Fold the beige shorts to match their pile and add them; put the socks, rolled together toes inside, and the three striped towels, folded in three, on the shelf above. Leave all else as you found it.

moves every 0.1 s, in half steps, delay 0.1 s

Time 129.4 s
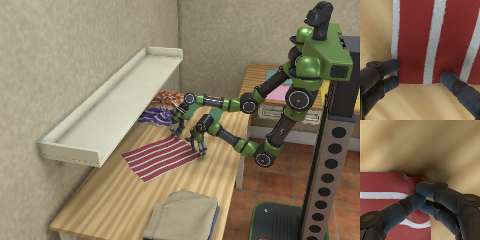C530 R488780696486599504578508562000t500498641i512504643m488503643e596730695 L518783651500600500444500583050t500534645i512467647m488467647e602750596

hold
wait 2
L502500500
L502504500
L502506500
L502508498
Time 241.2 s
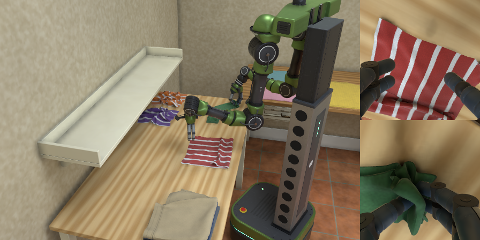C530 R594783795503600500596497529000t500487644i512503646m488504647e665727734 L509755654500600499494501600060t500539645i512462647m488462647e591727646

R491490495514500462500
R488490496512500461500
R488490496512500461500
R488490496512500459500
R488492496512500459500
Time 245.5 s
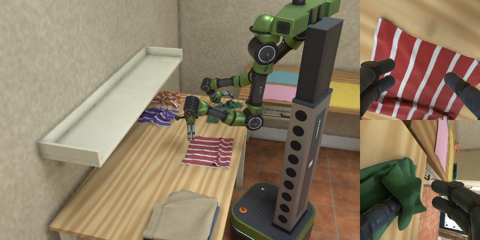C530 R584776792589537527535407510030t500476646i512523646m488522646e616709750 L509755654500600499494501600060t500539645i512462647m488462647e592727646

R496496499
R492498497t500498500i500503500m500503500
R486498496500500502500
R481498493499500504500i500501500
R477496492497500506500
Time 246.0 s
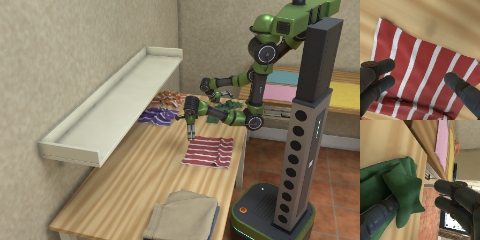C530 R581775791589538527536407510035t500473646i512526647m488526647e614707750 L509755654500600499494501600060t500539645i512462647m488462647e592727646

R475496490497500506500
R475496492497500508500
R475498490
R475498492499500506500
R475496492499500508500t500496500i500504500m500504500
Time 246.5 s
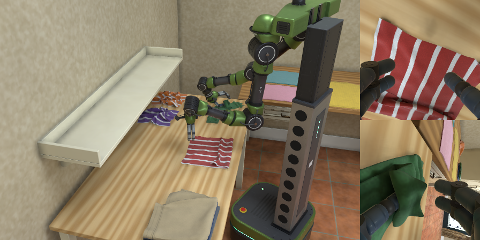C530 R575775789587541527540409512036t500473646i512526647m488526647e610704750 L509755654500600499494501600060t500539645i512462647m488462647e592727646

R483490493495500517500t500495500m500505500
R490482497492500525500i500504500
R500476500489500531500
R502474500489500533500
R502474498489500535500
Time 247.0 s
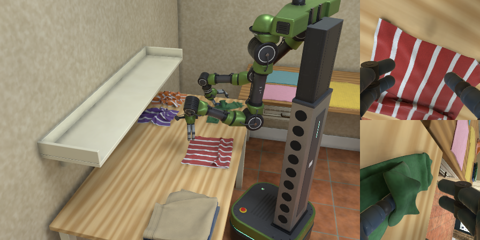C530 R571772788579556524554417517045t500469646i512530647m488531647e615708749 L509755654500600499494501600060t500539645i512462647m488462647e592727646

R500476500491500535500t500497500i500503500m500502500
R510482502489500535500
R519486505488500539500i500502500m500502500
R529490509488500541500
R533492509488500541500
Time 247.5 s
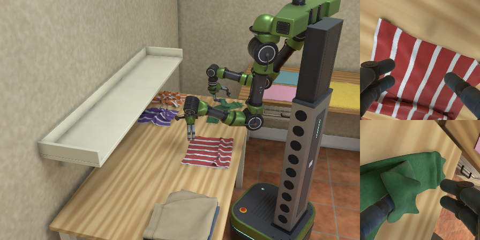C530 R573768789557580518577441524050t500466646i512533647m488532647e633719746 L509755654500600499494500600060t500539645i512462647m488462647e592727646

R533494509488502541500
R531494509488502541500
R531494509487500543500
R531494509487500543500
R531494509486500540500
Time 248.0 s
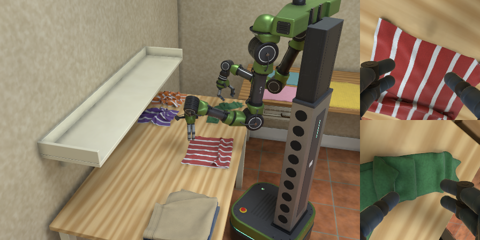C530 R578768790531595510591468528050t500466646i512533647m488533647e647724744 L509755654500600499494501600060t500539645i512462647m488462647e591727646

R531494509486500540500
R531494509488500541500
R533496509487500543500
R531496509487500543500
R529496509488500539500
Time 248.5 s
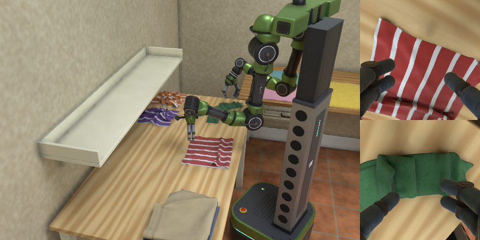C530 R585767792495600498596505529050t500466646i512533647m488533647e662727736 L509755654500600499494501600060t500539645i512462647m488462647e591727646

R519496505492500527500
hold
R504500501
hold
hold
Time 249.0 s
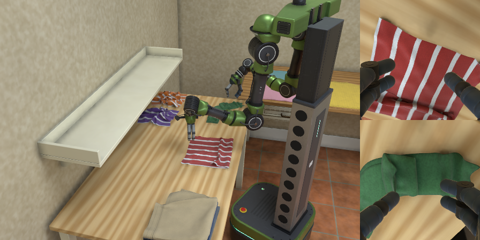C530 R587766793483598495594517529050t500466646i512533647m488533647e665727734 L509755654500600499494501600060t500539645i512462647m488462647e591727646

R490506497499500506500t500505500i500496500m500496500
R479512493498500512500t500506500i500495500m500495500
R471518490496500516500i500495500m500495500
R467518491496500516500t500506498i500495499m500495499
R467520491496500516500t500501500i500498500m500498500
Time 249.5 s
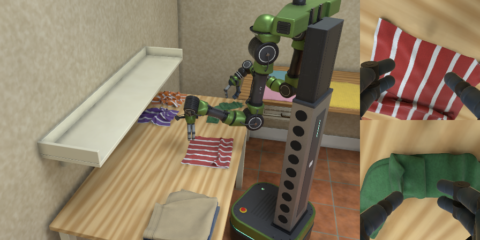C530 R583769792477597493593524528040t500471646i512528647m488528647e666727734 L509755654500600499494501600060t500539645i512462647m488462647e591727646

R467520493495500517500
R469520491495500517500
R471518491495500517500t500501500
R479518495496500514500i500499500m500499500
R488520496498500512500
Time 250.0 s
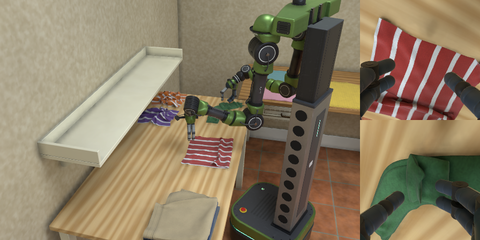C530 R575773790465593489589536527038t500472646i512527647m488527647e665727734 L509755654500600499494501600060t500539645i512462647m488462647e591727646

R494520497498500510500
R496520497499502508500
R496516497
R496514497500500502500
R496510497
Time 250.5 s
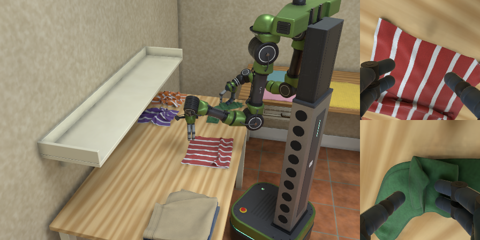C530 R573778789460591488587542526036t500473646i512526646m488526647e665727734 L509755654500600499494501600060t500539645i512462647m488462647e591727646

R496508499
hold
hold
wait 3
R500500498498500502500t500502500i500499500m500499500
R498502498t500507498i500495499m500495499
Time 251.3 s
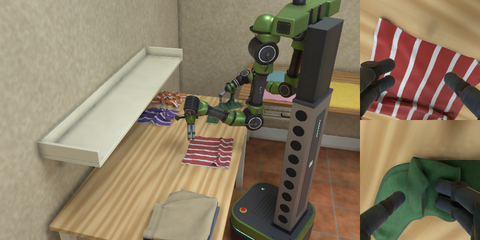C530 R572779789460591488587542527036t500473646i512526646m488526646e665727735 L509755654500600499494501600060t500539645i512462647m488462647e591727646

R496502497t500505500i500495500m500495500
R496502497t500505499i500496499m500496499
R496502497t500511497i500491498m500491498
Rt500504501i500496501m500496501
R496502497t500502501
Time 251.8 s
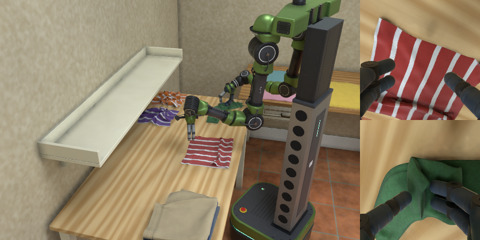C530 R571780789459590487587543526016t500485644i512517645m488517645e664727735 L509755654500600499494501600060t500539645i512462647m488462647e591727646

Rt500501502i500498501m500498501
R496502497t500501500i500499500m500499500
R496502499t500507498i500494498m500494498
R496502499t500503500i500497500m500497500
R496502499t500503500i500496500m500496500
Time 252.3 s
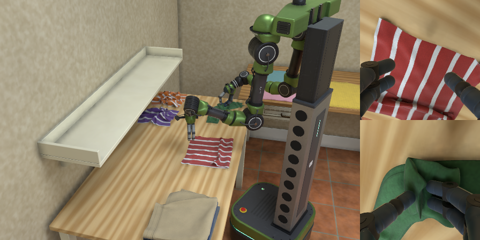C530 R570781789459591487587543526009t500488644i512514646m488514646e664727736 L509755654500600499494501600060t500539645i512462647m488462647e591727646

R496502497t500502501i500497501m500497501
Rt500503500i500496500m500496500
Rt500504500i500495500m500495500
Rt500504500i500495500m500495500
Rt500504500i500495500m500495500
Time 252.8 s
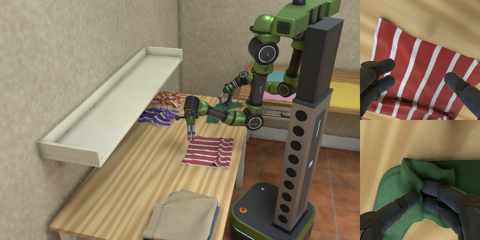C530 R569781788459590487587543526001t500491645i512509647m488509647e664727736 L509755654500600499494501600060t500539645i512462647m488462647e591727646

Rt500504500i500495500m500495500
Rt500504500i500495500m500495500
Rt500505500i500494500m500494500
Rt500505498i500495498m500495498
Rt500516492i500486494m500487494
Rt500525485i500479489m500479489
Rt500528483i500477487m500477488
hold
Ri500478488
hold
Rt500526484
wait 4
